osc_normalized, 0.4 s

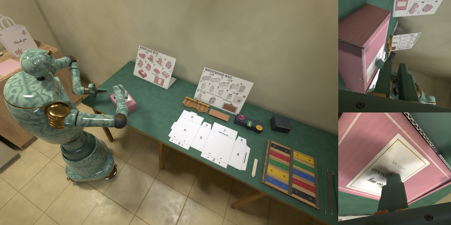R 493 -18 85, 17 42 -89, -86 51 7, 0. L 403 103 132, 89 -42 -17, 19 1 98, 12. Base. Camera 215 -1007 1109, 39 49 -78, 80 -60 3

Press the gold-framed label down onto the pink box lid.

[-0.090, -0.002, 0.071, 0.000, 0.000, 0.000, 1.00, 0.022, 0.252, 0.045, 0.000, 0.000, 0.000, 0.78, 0.000, 0.000, 0.000]
